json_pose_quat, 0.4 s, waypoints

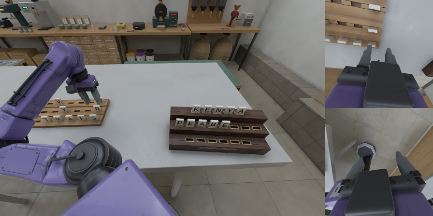R 431 -520 1386, 0 0 -100, -17 -99 0, 94. L 171 575 1176, 1 0 -100, 71 -70 1, 42. Base. Head 45 46. Camera 107 57 1556, 49 49 -72, 71 -71 0
{"right": {"position": [0.431, -0.520, 1.386], "rotation": [0.001, -0.996, 0.084, 0.000], "gripper": 0.094}, "left": {"position": [0.171, 0.575, 1.176], "rotation": [0.002, 0.923, 0.385, 0.004], "gripper": 0.042}, "base": [0.000, 0.000, 0.000], "head": [0.788, 0.803]}

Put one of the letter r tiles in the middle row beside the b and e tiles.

{"left": {"position": [0.047, 0.677, 1.158], "rotation": [-0.001, 0.920, 0.392, 0.002]}, "head": [0.785, 0.801]}
